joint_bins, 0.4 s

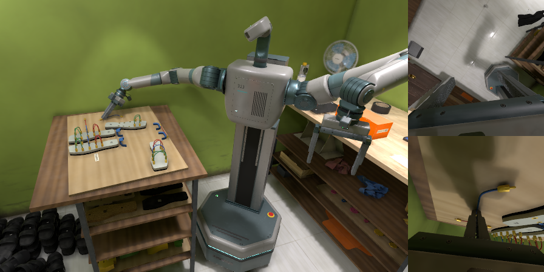R joints 113 132 -114 72 110 -44 132, 163 -942 32, 65 -28 -71, 40 92 0, 3. L joints -21 128 28 117 122 -76 39, 472 380 319, 0 0 -100, 0 -100 0, 128. Torso joints 681. Base. Camera 1315 275 833, -79 -34 -51, -42 91 4

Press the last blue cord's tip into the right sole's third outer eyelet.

78 110 162 133 124 100 162 0 128 128 128 128 128 128 128 255 128 128 128 128
